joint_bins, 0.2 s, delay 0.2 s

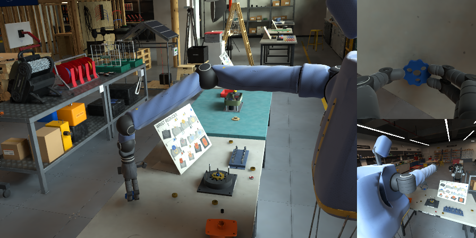R joints 93 10 -118 63 -66 14 20, 943 -40 35, 1 0 -100, -57 82 0, 46, tips 0 -36 161, 15 33 160, -15 33 160. Torso joints 779. Base. Camera 282 1134 871, 31 -89 -33, -95 -31 -5

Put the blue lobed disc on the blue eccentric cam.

129 129 129 130 127 128 129 53 128 128 128 128 128 128 128 128 128 128 128 128 128
